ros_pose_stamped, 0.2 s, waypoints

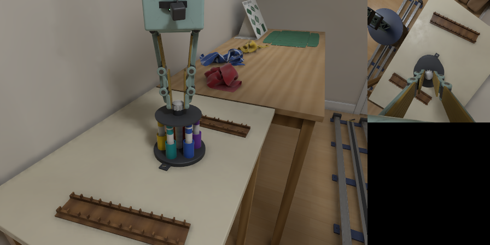R 760 -46 160, 0 -1 -100, 90 43 0, 29. Camera 497 432 407, 40 -77 -50, -89 -45 -2
pose: {position: {x: 0.7603, y: -0.0461, z: 0.1604}, orientation: {x: 0.532, y: 0.847, z: -0.002, w: 0.001}}
gripper: {position: 0.0291}

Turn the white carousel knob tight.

pose: {position: {x: 0.7611, y: -0.0455, z: 0.1603}, orientation: {x: 0.867, y: 0.497, z: -0.001, w: -0.002}}
gripper: {position: 0.0174}
